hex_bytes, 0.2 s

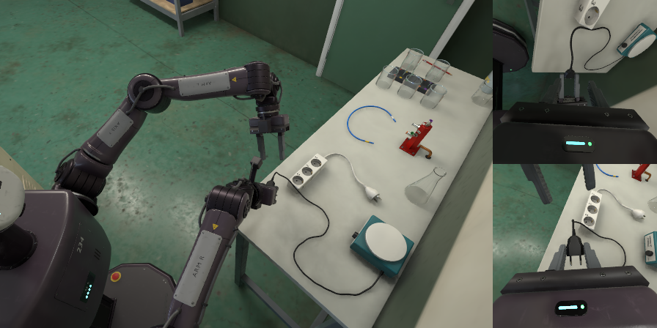R 97 719 454, 45 69 57, 89 -26 -39, 34. L 107 653 529, 15 76 -64, 87 -41 -28, 52. Camera 838, 3 80 60, 100 -4 0

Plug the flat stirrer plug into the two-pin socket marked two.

89686C7F27938DA675FFF7FE7FB8D6800800800874
